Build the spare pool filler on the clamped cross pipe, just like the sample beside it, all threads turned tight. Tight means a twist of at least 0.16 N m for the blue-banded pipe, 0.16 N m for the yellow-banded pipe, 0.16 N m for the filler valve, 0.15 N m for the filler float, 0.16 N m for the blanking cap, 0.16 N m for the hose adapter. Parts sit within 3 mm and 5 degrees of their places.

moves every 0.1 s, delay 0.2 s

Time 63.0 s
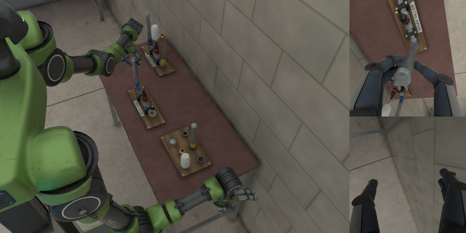C551 R559795376554583514579444524126t500425646i512574647m488574647e465745335 L440786576519598495405519523017t500519644i512485646m488486645e419716492

L500498499502576501500
L500498499502575500500
L500498499502567500500
L500498499502555500500
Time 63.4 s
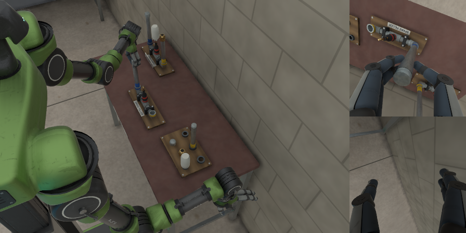C551 R559795376554583514579444524126t500425646i512574647m488574647e465745335 L440786576509598483454519587017t500519644i512485646m488486645e416722487

L500498499502536500500
hold
L499498499501508499500
hold
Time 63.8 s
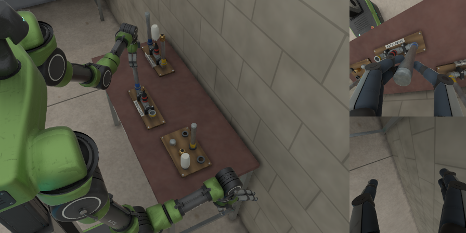C551 R559795376554583514580444524126t500425646i512574647m488574647e465745335 L440786576498598482509518598017t500519644i512485646m488486645e415724485

Lt500479491i500518492m500515494
L499498499500500500500
hold
hold
